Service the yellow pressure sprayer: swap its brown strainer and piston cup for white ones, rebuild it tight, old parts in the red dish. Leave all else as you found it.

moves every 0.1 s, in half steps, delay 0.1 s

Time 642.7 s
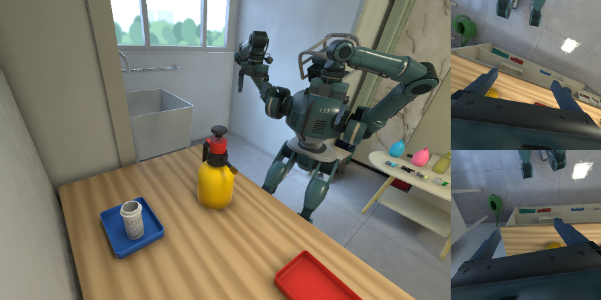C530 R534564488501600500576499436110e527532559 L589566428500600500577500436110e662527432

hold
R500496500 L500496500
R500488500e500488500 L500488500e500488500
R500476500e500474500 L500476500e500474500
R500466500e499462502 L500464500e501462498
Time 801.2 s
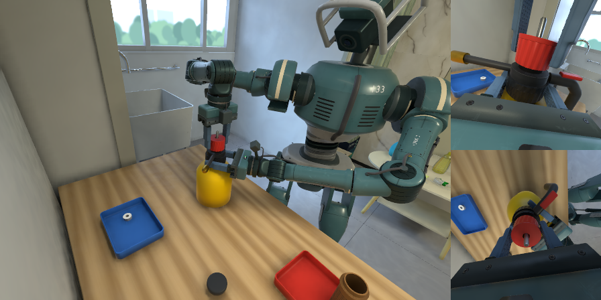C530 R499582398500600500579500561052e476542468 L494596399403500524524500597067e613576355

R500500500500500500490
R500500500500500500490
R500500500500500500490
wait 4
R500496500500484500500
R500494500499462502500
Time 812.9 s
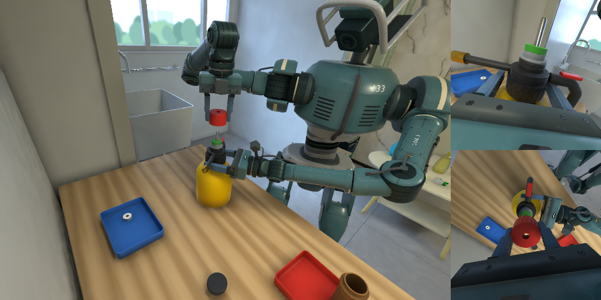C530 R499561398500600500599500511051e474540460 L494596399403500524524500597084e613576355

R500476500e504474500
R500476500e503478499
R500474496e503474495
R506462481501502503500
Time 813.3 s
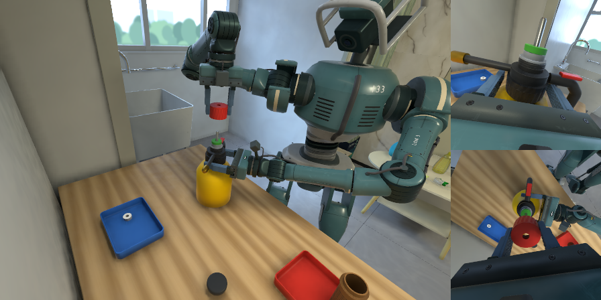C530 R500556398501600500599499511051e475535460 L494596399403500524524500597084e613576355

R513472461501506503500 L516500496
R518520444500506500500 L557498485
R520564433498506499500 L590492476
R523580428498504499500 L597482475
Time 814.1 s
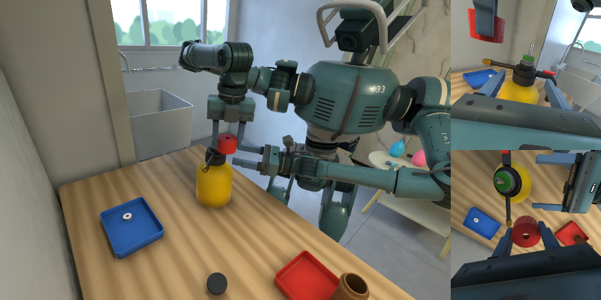C530 R507573374500600501600500503051e475525442 L515585394403500524524500597077e628566341

R523584428498504499500 L424478521
R523582428497506501500 L454494513
R523582428497506501500 L487498502
R525580429498506499500
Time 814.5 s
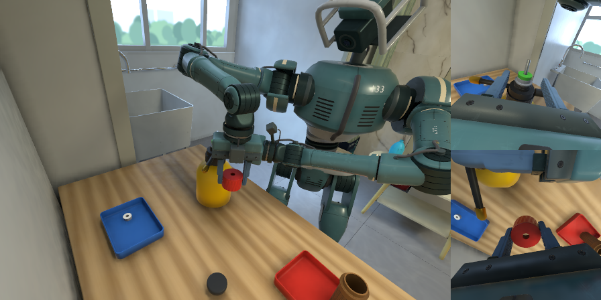C530 R512590359499600501600501499051e478526426 L503580397403500524524500597066e618560345

R525582429498506499500e529518422 L500500500
R523582428498504499500
R523582428498504499500
R524584431498506499500
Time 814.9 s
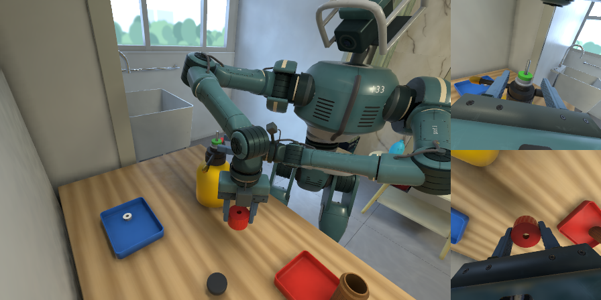C530 R516608343500600501600500495051e484530409 L503580397403500524524500597066e618560345

R520590440498506499500
R513598461497506501500
R506590481
R504558493498502499500
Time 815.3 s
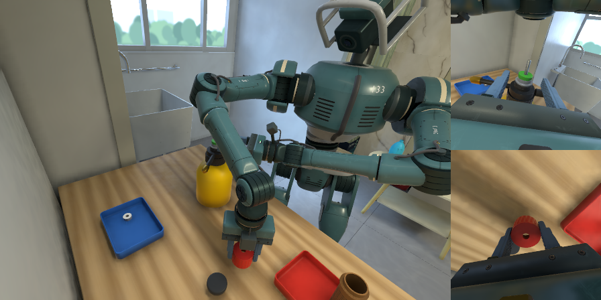C530 R520627333499600500600501491051e492541396 L503580397403500524524500597066e618560345

R501528498
R500514500
R500510500
R500506500
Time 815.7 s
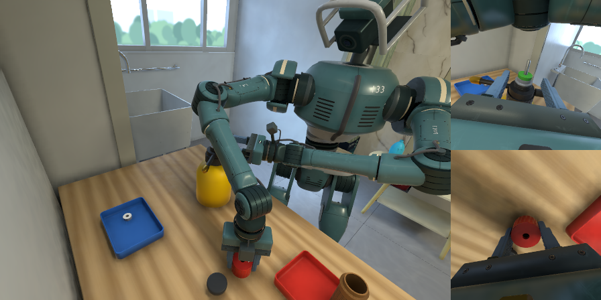C530 R520633332500600500600500491051e493546394 L503580397403500524524500597066e618560345

hold
hold
R499504502500500500512
hold
hold
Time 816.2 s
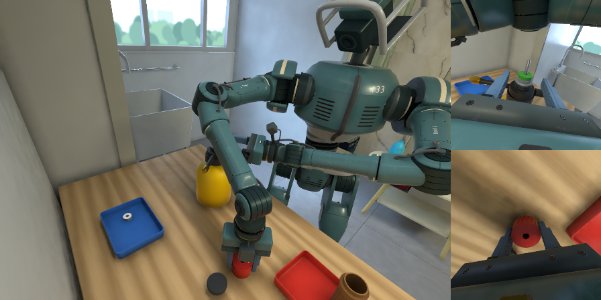C530 R520634332500600500600500491056e493546394 L503580397403500524524500597066e618560345

R500500500
hold
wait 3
R500454500
R498410499500500500497e491444511
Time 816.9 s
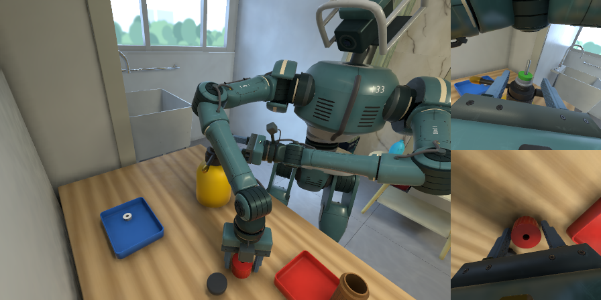C530 R520634332500600500600500491063e493546394 L503580397403500524524500597066e618560345

R499388502500502500500e487438518
R497392510502504501494e486446524
R491398525502504501500e479452536
R485406542500504500497e474450550
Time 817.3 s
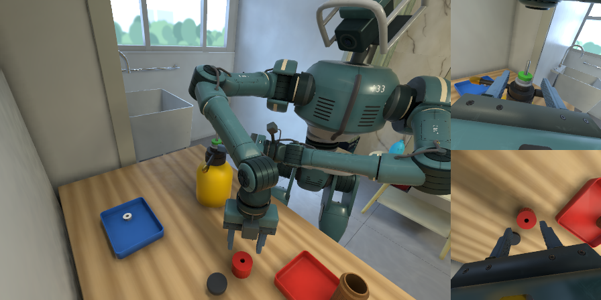C530 R520613333500600500599500489056e490535398 L503580397403500524524500597066e618560345

R481416561500504500500e468456564
R478428575500504500496
R474438582502506501500
R471444587
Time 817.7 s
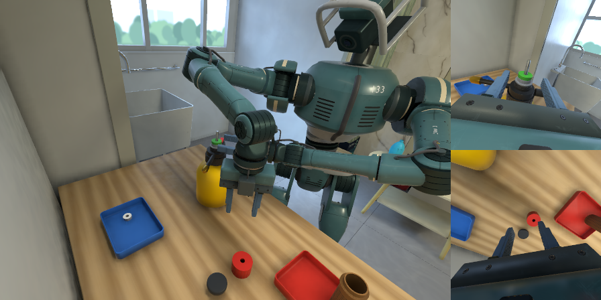C530 R516595345499600499599500486049e484526411 L503580397403500524524500597066e618560345

R470446589501504498500
R472446590501506498500
R471446590
R470446589502504501500
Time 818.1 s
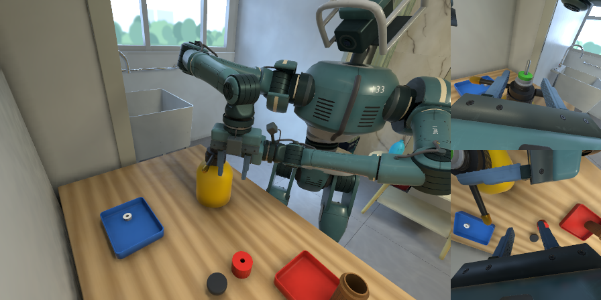C530 R510583364500600499598500483049e477525431 L503580397403500524524500597066e618560345

R470446589502504501500
R471448591502506501500
R471446590502506501500
R472456585503504499500
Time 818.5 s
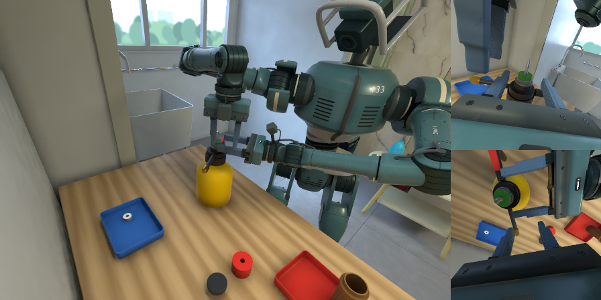C530 R504571383500600499598500479049e474530451 L503580397403500524524500597066e618560345

R478502566503504499500
R484546544502504501500
R493542521
R497516505
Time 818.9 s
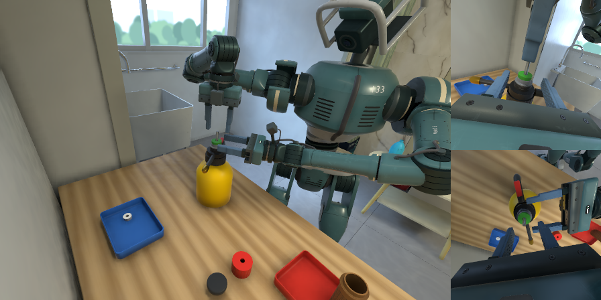C530 R500571398500600499597500477049e475540464 L503580397403500524524500597066e618560345

hold
hold
R500500500
hold
hold
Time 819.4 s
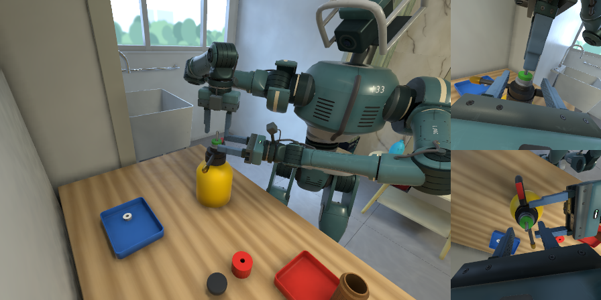C530 R499573398499600500597501476049e475541465 L503580397403500524524500597066e618560345

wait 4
R502518501 L482502503500500500495
R502534501 L465504508500500500490
R501534503 L457504510
R499524502 L463504509
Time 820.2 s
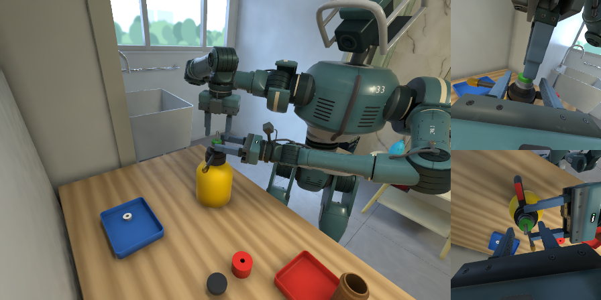C530 R500576398499600500597501476049e475542466 L500580397403500524524500597056e615561347

R500514500 L478502506
L492500502
hold
R500500500500500500460
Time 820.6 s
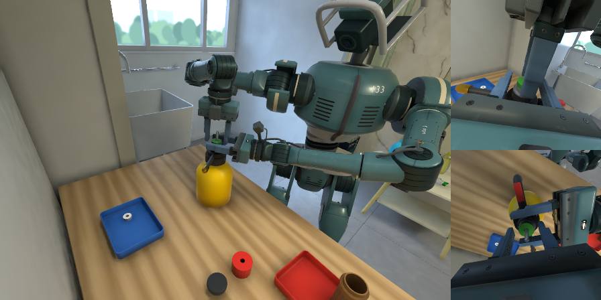C530 R500580399499600500597501476049e476543467 L494581399403500524524500597056e611563350

R500500500500500500460
R500500500500500500460
R500500500500500500464
hold
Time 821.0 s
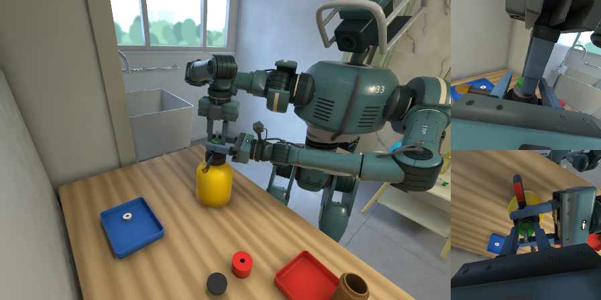C530 R500580399499600500597501476031e476543467 L494581399403500524524500597056e611563350

hold
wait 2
R500494500
R500490500 L500500500500500500460
L500500500500500500460
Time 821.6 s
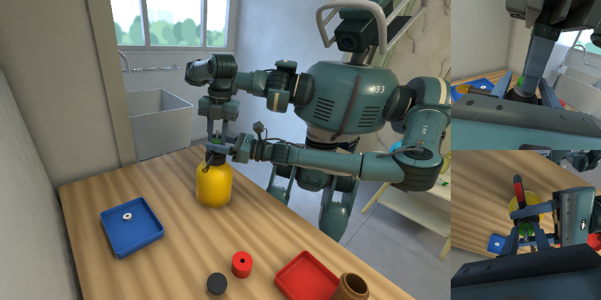C530 R500579399499600500597501476031e476543467 L494581399403500524524500597055e611563350

L500500500500500500460
L500500500500500500460
L500500500500500500490
L500500500500500500490
L500500500500500500490
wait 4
R500486500
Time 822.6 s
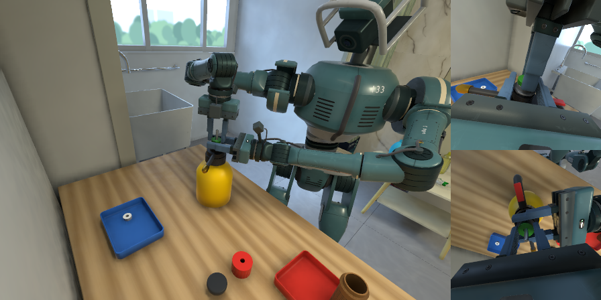C530 R500578399499600500597501476031e476543467 L494581399403500524524500597039e611563350

R500472500
R501462498
R501458498
R502464501
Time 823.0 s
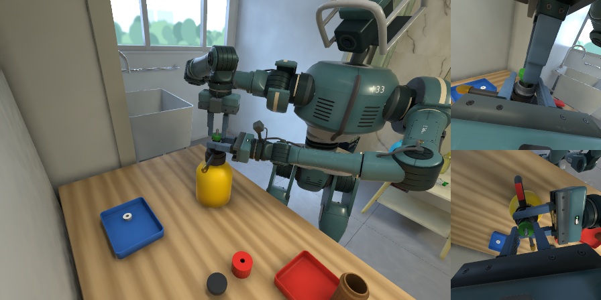C530 R500573398499600500597501476031e475541466 L494581399403500524524500597039e611563350

R502474501 L500500500
R500484500
hold
hold
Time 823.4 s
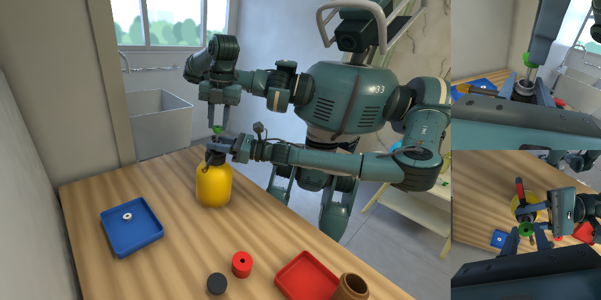C530 R500568399499600500597501476031e475540464 L494581399403500524524500597039e611563350

hold
R501454498 L500502500
R500418493501502498500e499458474 L500502500500500500513
R497446461500504500500e499450462
R491504431500506500500e499458453
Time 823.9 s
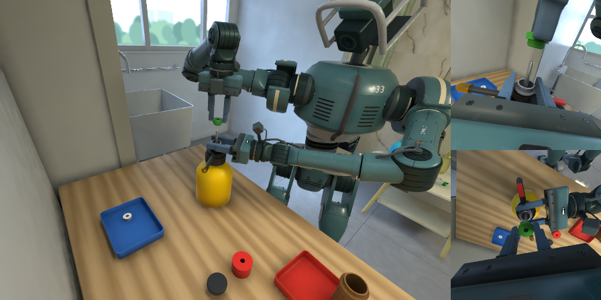C530 R500560398500600500597500476031e475535461 L494581399403500524524500597040e611563350

R488546412500506500500 L500502500
R487562410500506500500
R489568411497506501500
R488570412497506501500 L500498500
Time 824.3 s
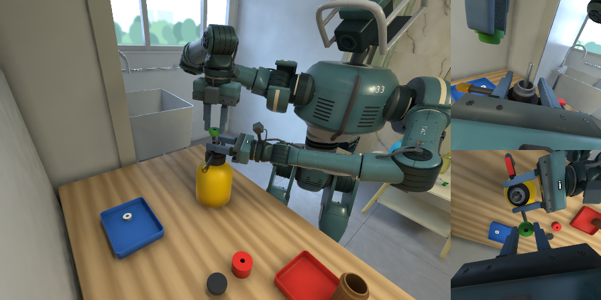C530 R497565381500600501596500472031e475528450 L494581399403500524524500597052e611563350

R488570412498506499500 L500486500
R489570411498506499500e510494423 L500476500
R489570411497504501500e515496418 L500480500
R488572412497504501500e517502422
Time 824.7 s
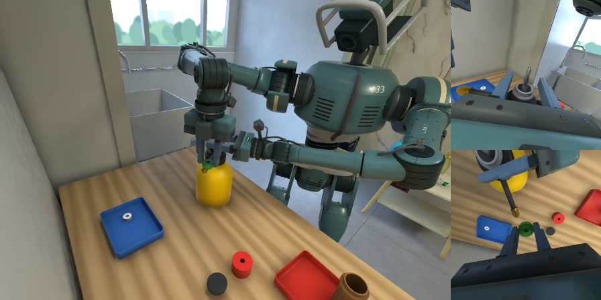C530 R495580363500600501594500467031e476526434 L494579399403500524524500597052e611561350

R489576415498506499500
R490580418500506500500
R491586428499506502500
R493594440497506501500
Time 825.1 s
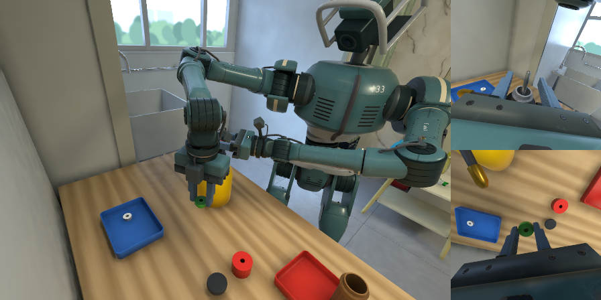C530 R492595344500600501593500463031e480529417 L494578399403500524524500597052e611560350

R495602460497506501500
R497610477498506499500
R499612490498506499500
R499606497500506500500e513546477
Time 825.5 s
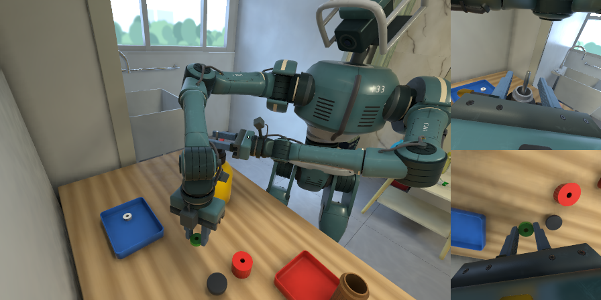C530 R491616335500600500591500459031e484539406 L494578399403500524524500597052e611560350

R500572500
R502534501
R502514501
R500512500
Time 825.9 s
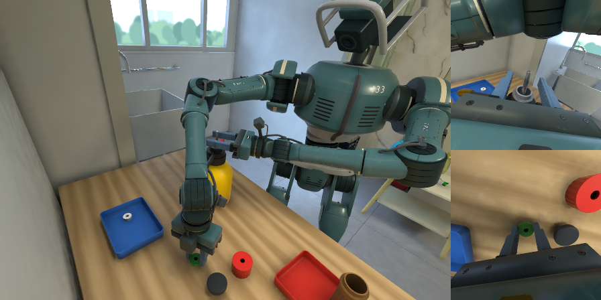C530 R491632335500600500590500456031e487546402 L494578399403500524524500597052e611560349

R500508500
hold
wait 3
L499500497
hold
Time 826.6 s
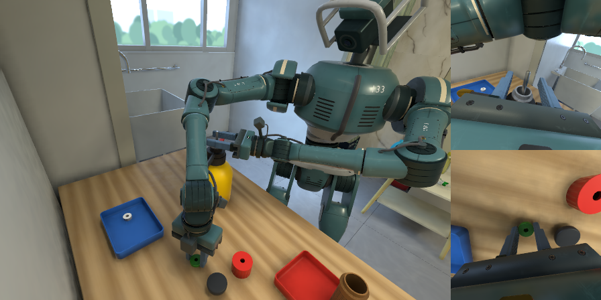C530 R491633335499600500590501456031e487546402 L494578399403500524524500597052e611560349

hold
hold
R499506502500500500512
hold
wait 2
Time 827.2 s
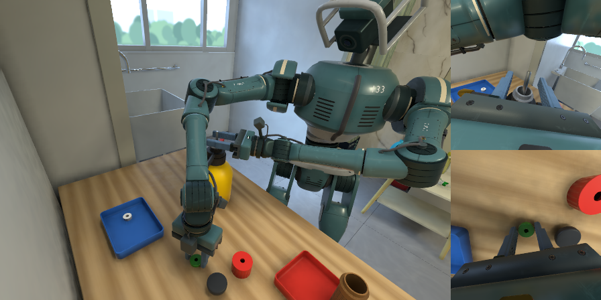C530 R491634335499600500590501456040e487547402 L494578398403500524524500597052e611560349

hold
hold
hold
R501454498500498500497
R500408500500496500494
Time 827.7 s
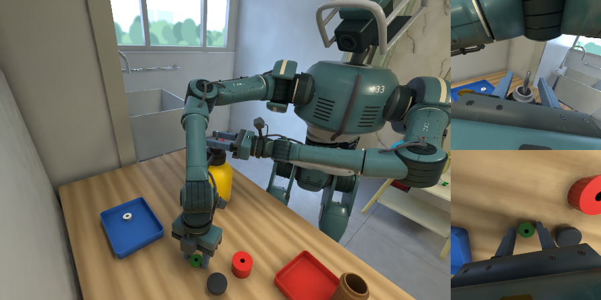C530 R491634335499600500590501456043e487547402 L494578398403500524524500597052e611560349

R501386503500494500500
R500390512500494500497
R503394527500494500500e483446541
R506402545500494500500e480452551
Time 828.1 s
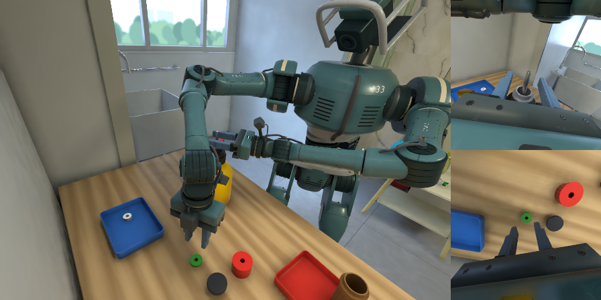C530 R491612336499600500592500460034e484537407 L494578398403500524524500597052e611560349

R508412562500494500500e477460565
R509422577501494498496
R510432587503494499500
R510438591502494501500
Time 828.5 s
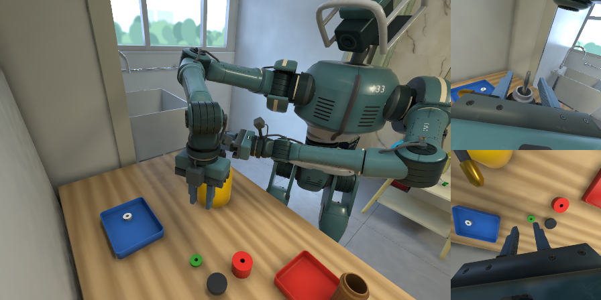C530 R493593348500600499593500464030e479528421 L494578398403500524524500597052e611560349

R511442594502494501500
R512444595501494498500
R512444595501494498500
R512444595503494499500
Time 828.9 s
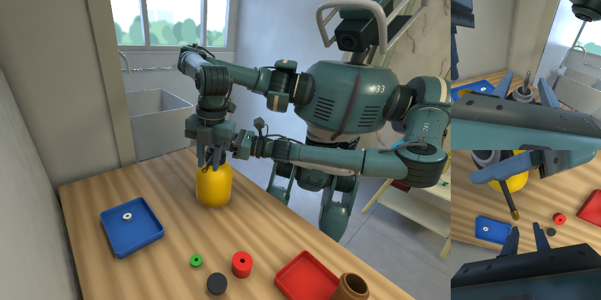C530 R496580368500600499595500469030e475528440 L494578398403500524524500597052e611560349

R512444595503494499500
R512446595502494501500
R511462589502494501500
R509480577503496499500
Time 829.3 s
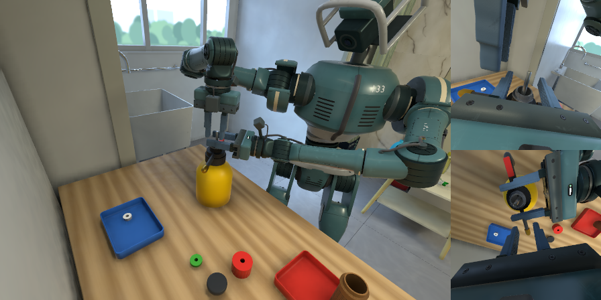C530 R499568388499600499596500474030e474533456 L494578398403500524524500597052e611560349

R505494544
R503498515
hold
R500500500500498500500
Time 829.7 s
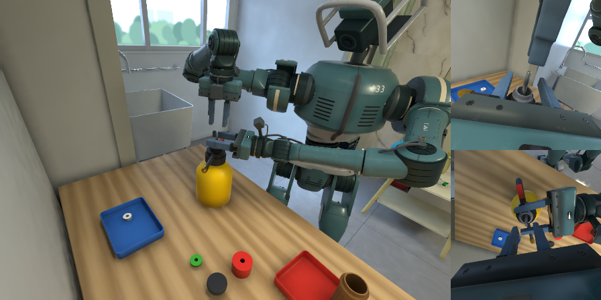C530 R500565399500600500597500475030e475538463 L494578398403500524524500597052e611560349

R500502500
R500502500500500500500
hold
hold
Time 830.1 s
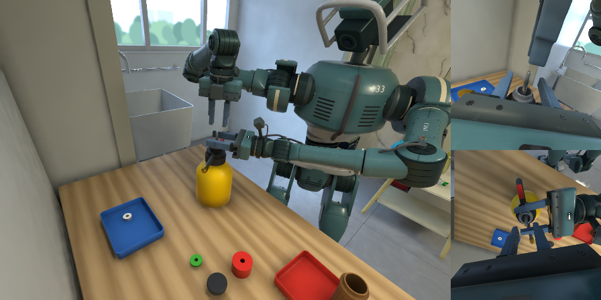C530 R500566399499600500597500476030e475538463 L494578398403500524524500597052e611560349

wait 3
R499514497 L500504500500500500494
R499528497
R498532499 L501504498
R500526500 L501502498500500500494
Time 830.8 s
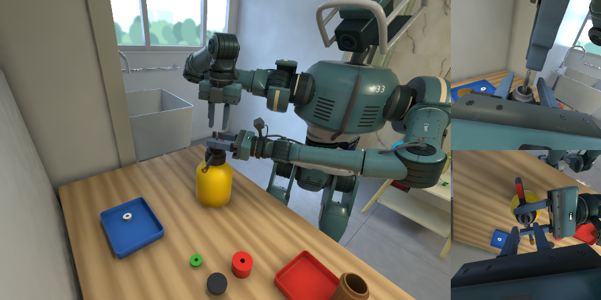C530 R500568398499600500597501476030e475539464 L494578399403500524524500597046e611560350

R500514500
hold
R500500500
R500500500500500500494
hold
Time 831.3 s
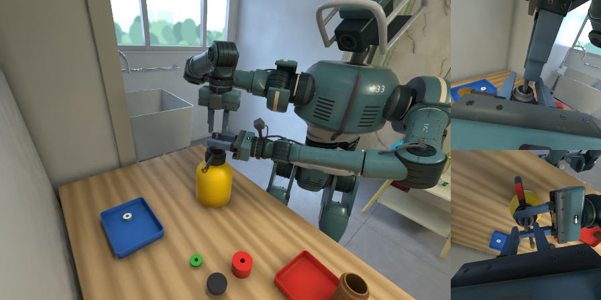C530 R500572398500600500597500476030e475540465 L495578398403500524524500597040e611561349

hold
R500500500500500500494
hold
R500500500500500500494
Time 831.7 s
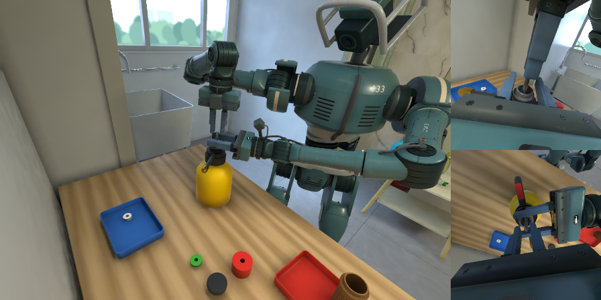C530 R500572398500600500597500476018e475540465 L495578398403500524524500597040e611561349

hold
R500500500500500500496
hold
R500500500500500500497
